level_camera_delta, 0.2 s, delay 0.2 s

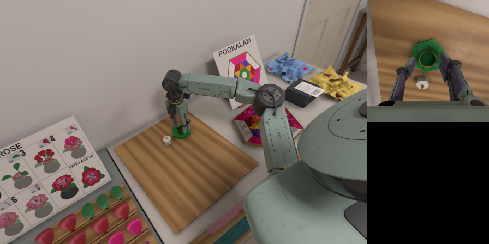R -97 710 730, 0 100 0, 79 0 -62, 57. Base. Camera 761, -8 68 72, 99 12 0

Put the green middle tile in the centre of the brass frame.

R500517500500500500460
